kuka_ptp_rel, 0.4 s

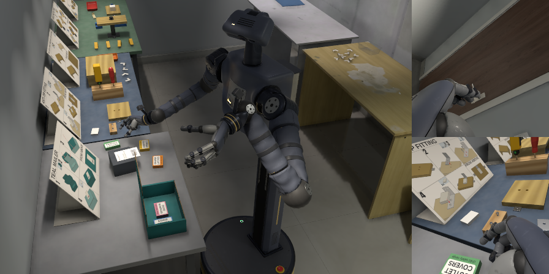R joints -20 43 0 95 -22 -47 149, 459 -552 87, 78 -2 -63, -2 -100 1, 44, tips 15 7 124, 15 87 126, 6 44 74, -10 40 66, -21 39 60. L joints 40 58 1 140 31 -96 141, 502 347 616, 93 -35 -9, -32 -92 22, 96, tips 15 12 123, 21 -106 124, 4 -106 125, -13 -107 122, -28 -104 102. Torso joints 831. Base. Camera 889 1215 1327, -37 -72 -59, -89 47 -1

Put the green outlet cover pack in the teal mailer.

R: PTP_REL {A1 1.70, A2 -1.08, A3 1.10, A4 -3.02, A5 0.59, A6 1.15, A7 -0.67}
R: GRIP(43.4)
L: PTP_REL {A1 -0.14, A2 0.00, A3 0.06, A4 0.00, A5 -0.04, A6 0.07, A7 0.00}
